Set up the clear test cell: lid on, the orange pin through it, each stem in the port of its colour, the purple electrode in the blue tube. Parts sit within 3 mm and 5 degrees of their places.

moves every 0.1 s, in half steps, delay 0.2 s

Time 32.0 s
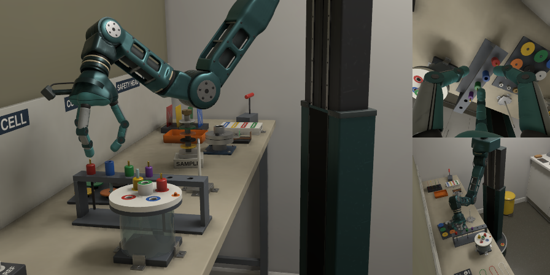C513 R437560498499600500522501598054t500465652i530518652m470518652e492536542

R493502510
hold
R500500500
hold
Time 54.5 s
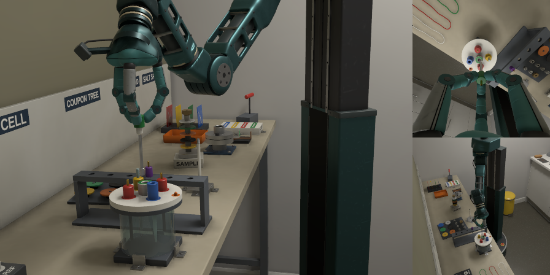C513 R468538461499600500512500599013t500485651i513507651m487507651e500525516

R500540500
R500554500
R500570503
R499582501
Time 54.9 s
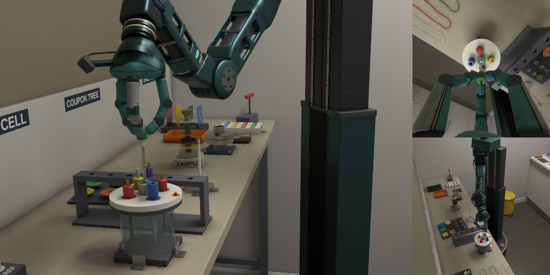C513 R469544459499600500512500599013t500485651i513507651m487507651e502528517

R499578499
R499564499
R500540500
R501526504500500500500
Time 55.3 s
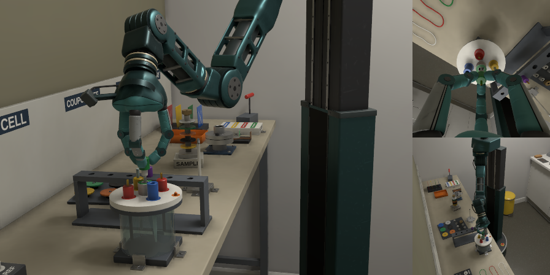C513 R469557460499600501512500599013t500485651i513507651m487507651e505534522

R503520503
R500522500
hold
R500512500
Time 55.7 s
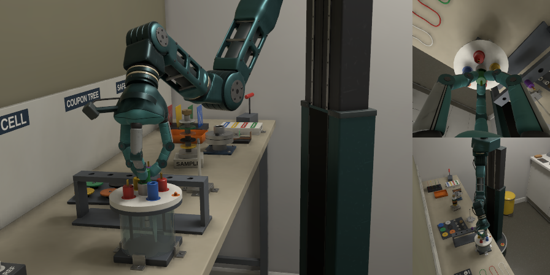C513 R469563460499600500512500599013t500485651i513507651m487507651e507536524

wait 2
R500506500t500511495i486491492m514491492
R500502500t500501500i499500500m501500500
R500502500t500499500i501500500m499500500
Rt500499500i501501500m499501500
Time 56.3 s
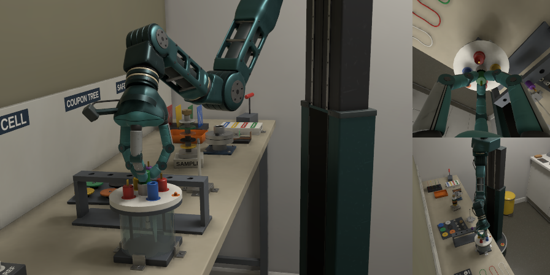C513 R469564460499600500512500599013t500485651i513508651m487507651e507536524

Rt500498499i501501499m499501499
Rt500498499i502501499m498501499
Rt500498500
R500492500t500495501i505503501m495503501
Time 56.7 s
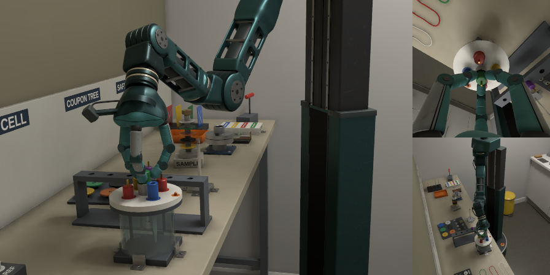C513 R469564459499600501512500599018t500483651i515509652m485509651e507536524

R500480500t500488501i510506501m490506501
R500464503t500488501i511506501m489506501
R498450507t500491501m492505501
R498452524
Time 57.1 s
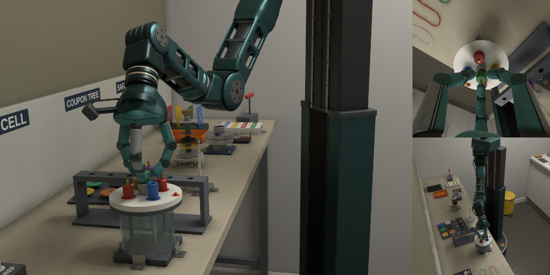C513 R469562459499600501512499599030t500476651i520512652m480512651e507535523

R495470552500498500500
R493492579500496500500
R493514596500496497500
R493526602500496497500
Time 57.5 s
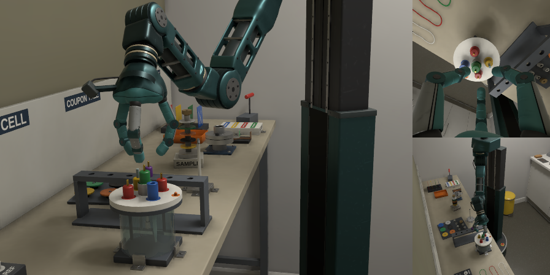C513 R469554463499600500512500599048t500468652i528516652m472516652e505535524

R493534602501496499500
R493530585
R496524562501498499500
R498516538500498500500
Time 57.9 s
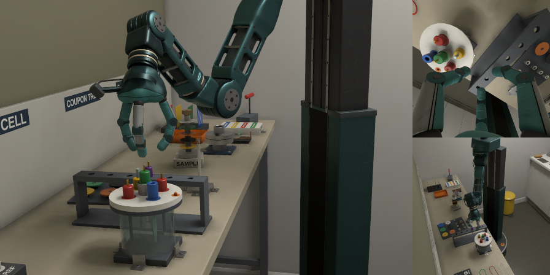C513 R467558486500600500509500600048t500467652i528516652m472516652e506543537

R498510518
R498504507
hold
hold
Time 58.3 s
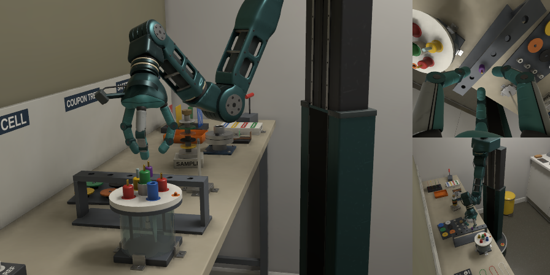C513 R466562495500600499507501600048t500467652i528516652m472516652e508546544

hold
R500516500t500506500i496498500m504497500
R500534500t500511500i491495500m509495500
R500544500t500512500i490495500m510494500
R500544500t500512500i490494500m510494500
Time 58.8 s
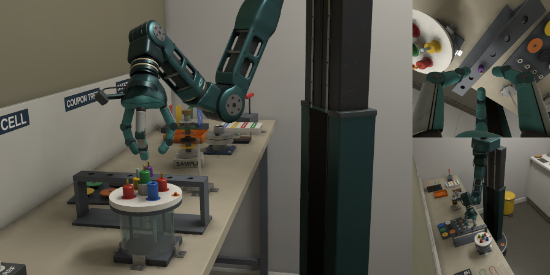C513 R466562495500600500507500600048t500468652i528516652m472516652e509547544

R500532500t500512500i490494500m510494500
R501516501t500505500i491495500m509495500
R500506500500500500500t500505500i496498500m505497500
Rt500504498i496498498m504498498
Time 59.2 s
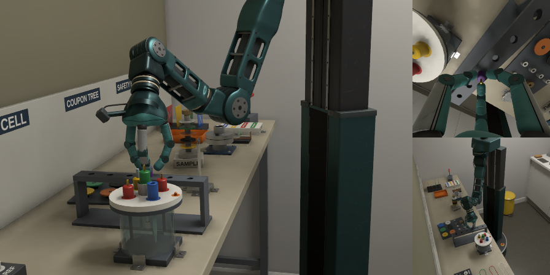C513 R466572495500600500507500600017t500485653i516509652m485509653e512549547

Rt500512494i488493492m512493492
Rt500517491i481489488m519489487
R500498500t500515492i483490489m518490488
R500486500t500516491i482489488m518489488
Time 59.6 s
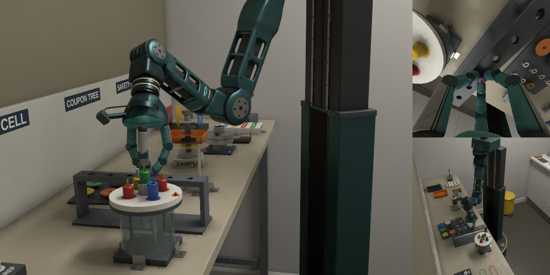C513 R466572495500600500507500600011t500487653i513507652m488507653e512549547

R499468501
R499444501i481489488m519489487
R501426499
R505424482496500501500t500516491i481488487m520488487
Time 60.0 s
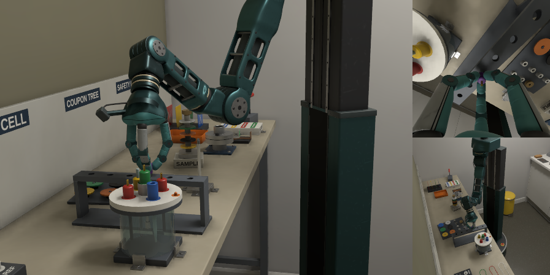C513 R466571495500600500507500600010t500488652i512507652m488507652e511548546

R509434461490498501500t500517491i481488487
R519450434492492500500i481488487
R528464411496486499500i481488487
R533474396500482497500
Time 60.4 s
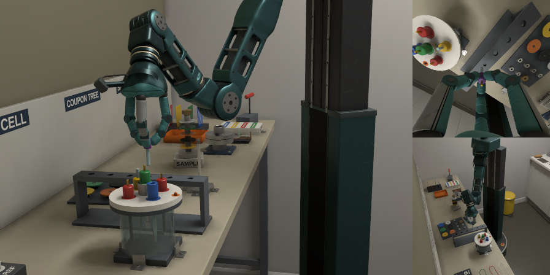C513 R467554491499600496507504600009t500488652i512507652m488507652e505544540

R530482393501480496500
R520490394503478497500
R509498400506478500500
R498504421506482503500
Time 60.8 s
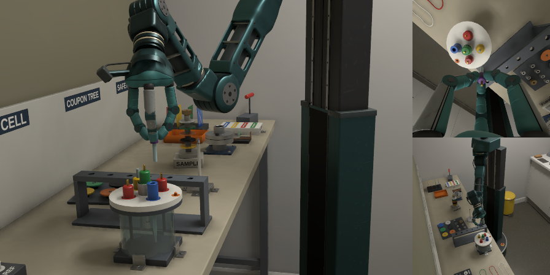C513 R473548471502600496495504600009t500488652i512507652m488507652e504536527

R492506443503488503500
R492506469500492503500
R495502489
R496502499
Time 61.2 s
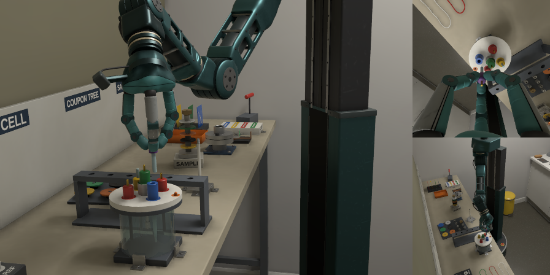C513 R474549454501600500482500598009t500488652i512507652m488507652e502527516

R499500501499500501500
R500500500
Rt500516491i481488488m519488487
Ri481488488m519488487
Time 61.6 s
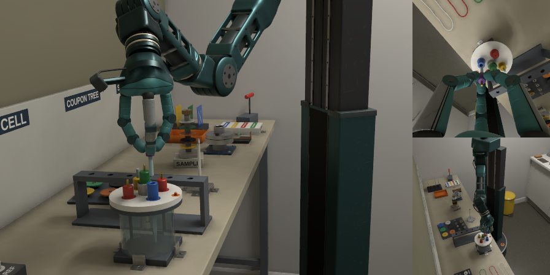C513 R473549452500600500480500598009t500488652i512507652m488507652e502526515

Ri481488487m519488487
Ri481488487m519488487
Rt500517490i481488487m519488487
Ri481487487m519488487
R500506500i481487487m519487487
R501512499500500497500i481487486m520487486
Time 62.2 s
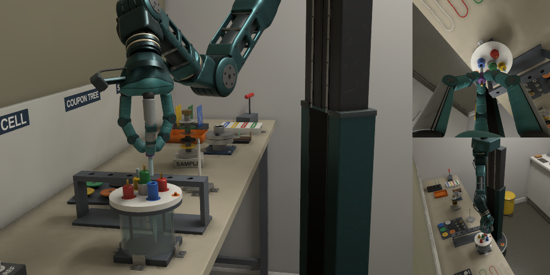C513 R473549452500600500480500598009t500488652i512507652m488507652e502526515

R500518500i481487486m520487486
R500522500i481487486m520487486
R500534500i481487487m520487486
R500544500t500518490i480487487m520487486
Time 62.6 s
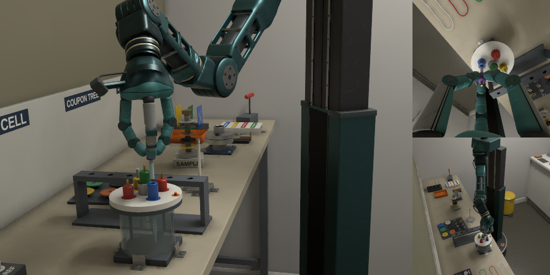C513 R473551452501600500480500598009t500488652i512507652m488507652e502527516

R500540500i480487487m520487486
R500530500i480487487m520487486
R501522501i480487486m520487486
R500516500t500517490i480487486m520487486
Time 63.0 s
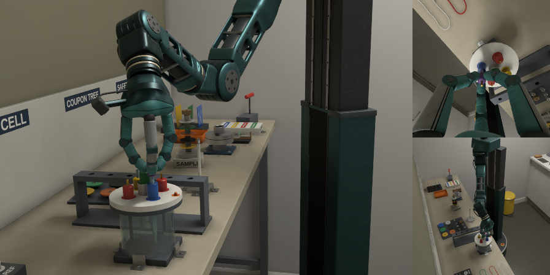C513 R473559452501600500480500598009t500488652i512507652m488507652e504529518

R500508500i481487486m520487486
Ri481487487m520487486
R500506500t500518490i480486486m520486485
Ri480486486m521486485
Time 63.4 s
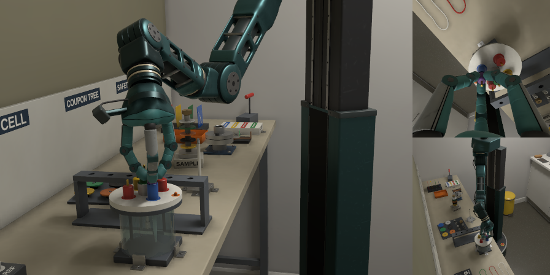C513 R473562452501600500480501598009t500488652i512507651m488507652e504530519

Rt500514492i484489490m516489489
R501504501t500505498i494496497m506496497
R500502500t500499500i501500500m499500500
R500502500t500499500
Rt500498500i501501500m499501500
Rt500498500i502501500m498501500
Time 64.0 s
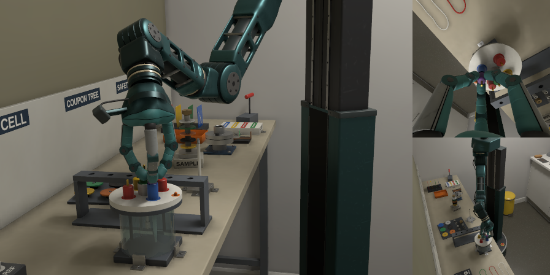C513 R473562452501600500480501598013t500487652i513508652m487508652e504531519

Rt500494500i504503500m496502500
Ri505503500m496502500
R499496501t500497500i502501500m498501500
R500482500t500494500i506503500m494503500
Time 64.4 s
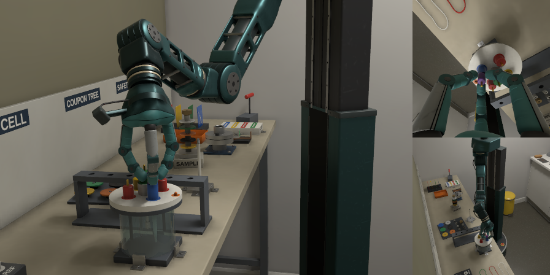C513 R473562452501600500480500598020t500482652i516509652m484509652e504531519

R500466500t500489500i510506500m490506500
R501448504497500503500t500484500i514508500m486508500
R503438511490502507500t500483500i515509500m485509500
R507438530474504517500t500488500
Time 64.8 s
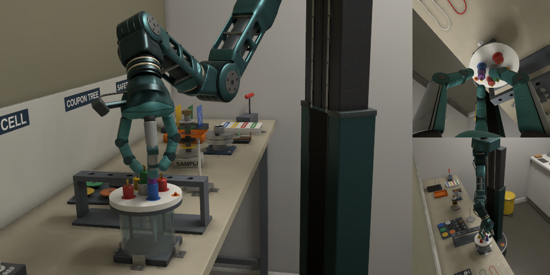C513 R473558452501600500480501598039t500472653i524514652m477514652e504530518

R511448548461504526500
R515462561453504532500
R516472562449504533500
R515480558449504533500
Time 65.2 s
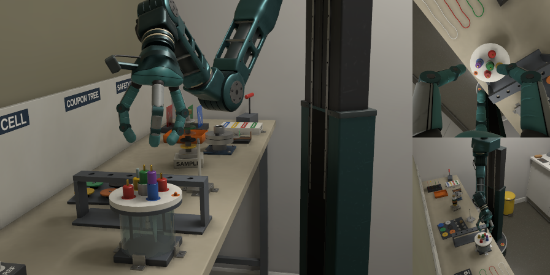C513 R474545458487597479481519596067t500458653i537521652m464521652e507536524

R512484553454504530500
R509488541464504523500
R505492528476502515500
R503498514486502508500
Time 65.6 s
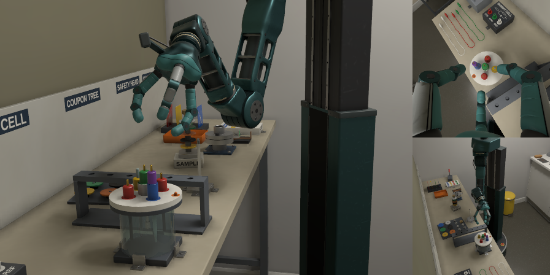C513 R477541469466578448476546585068t500457653i537521652m464521652e520551545

R500500506
R499500501499500501500
hold
hold
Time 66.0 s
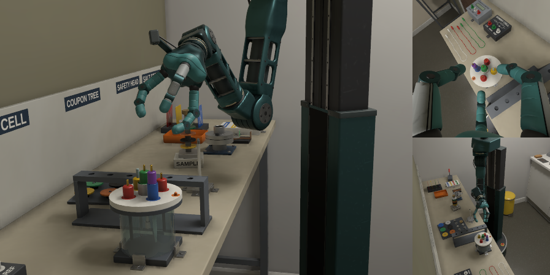C513 R477539472461571442474553581068t500457653i537521652m464521652e527554554

hold
hold
hold
hold
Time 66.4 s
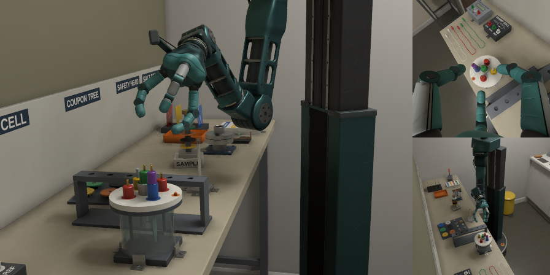C513 R477539472461571441474552581068t500457653i537521652m464521652e527554554

hold
hold
hold
hold
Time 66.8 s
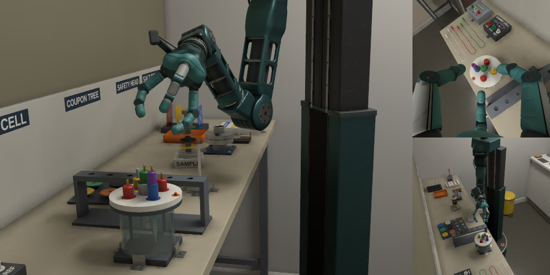C513 R477540472461571442474552581068t500457653i537521652m464521652e527554554

done
